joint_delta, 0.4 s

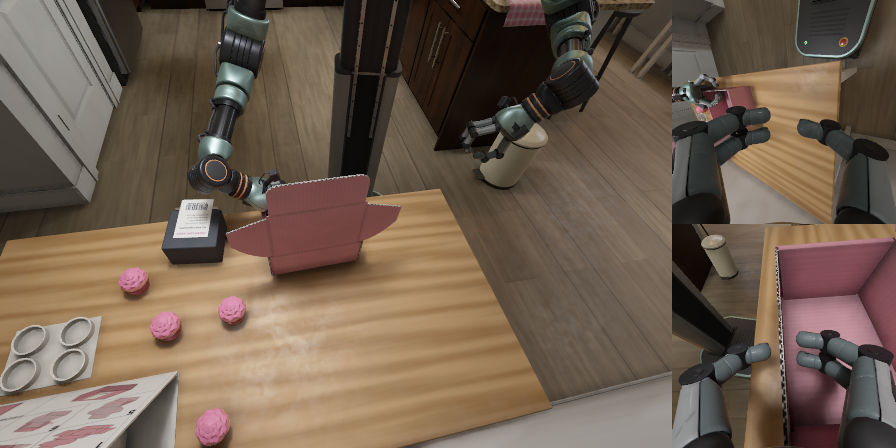R joints 4 18 69 67 -94 -24, 379 -196 838, -16 77 -61, 98 20 0, 24, tips 0 -22 129, 12 20 131, -12 20 130. L joints -25 46 125 73 -77 -69, 303 222 975, 1 -58 -82, -1 82 -58, 26, tips 0 22 129, 12 -21 130, -12 -21 130. Torso joints 851. Base. Camera 913 -143 1506, -59 6 -81, 1 100 6

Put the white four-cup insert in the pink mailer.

R493516535518486525500t500500500i500500500m500500500 L500500500500500500501t500501500i500500500m500500500 B500500500
